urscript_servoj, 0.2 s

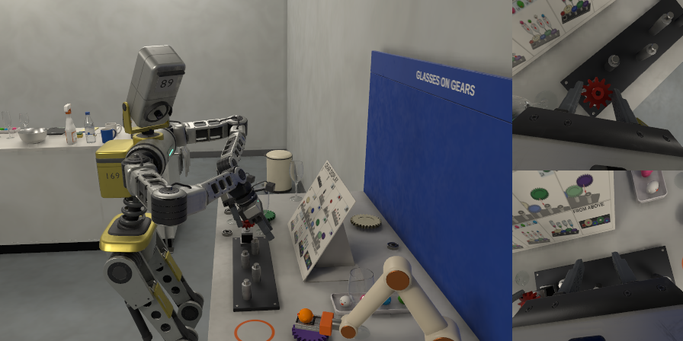R joints 90 67 -94 130 -120 73 65, 438 -239 147, 50 2 -87, 3 -100 0, 52. L joints 94 21 -108 121 -122 57 61, 368 -48 97, 31 -39 -87, -78 -63 0, 53. Torso joints 411. Base. Camera 383 -1530 769, 1 95 -31, 100 -2 -2
servoj([1.5691, 1.1699, -1.6355, 2.2631, -2.0878, 1.2803, 1.1422]) # right
rq_move(135) # right
servoj([1.6389, 0.3581, -1.8766, 2.1153, -2.1359, 0.9957, 1.0697]) # left
rq_move(133) # left
set_torso([0.411])
set_base([0.000, 0.000, 0.0000])

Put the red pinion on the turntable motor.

servoj([1.5715, 1.1701, -1.6340, 2.2632, -2.0843, 1.2822, 1.1408]) # right
servoj([1.6390, 0.3537, -1.8909, 2.1116, -2.1467, 0.9850, 1.0781]) # left
rq_move(156) # left
set_torso([0.410])
set_base([0.000, 0.000, -0.0001])
